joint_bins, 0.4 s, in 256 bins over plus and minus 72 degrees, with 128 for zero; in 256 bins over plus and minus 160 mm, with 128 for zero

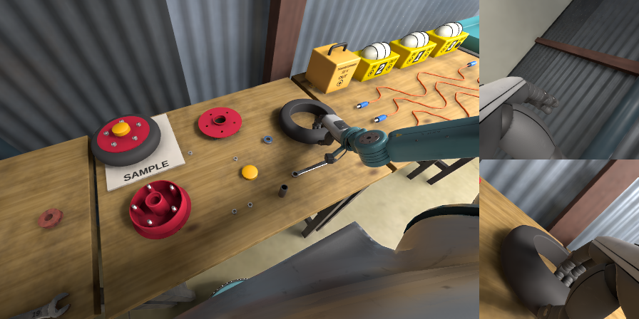R joints 75 89 -115 115 -25 -43 121, 441 -473 37, 40 -10 -91, 88 -24 41, 35, tips 15 23 124, 21 73 125, 5 74 125. L joints 31 98 21 133 34 -80 144, 434 438 631, 100 -9 2, -8 -96 -26, 96, tips 15 12 123, 21 -106 124, 4 -106 125. Torso joints 309. Base. Head -25 54. Camera 134 -31 535, 53 -25 -81, -42 -91 0

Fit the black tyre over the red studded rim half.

131 135 133 135 138 130 116 55 128 128 128 128 128 128 128 128 128 129 127 128 128 128 128 127 255 128 128 128 128 128 128 128 128 128 128 128 128 128 128 128
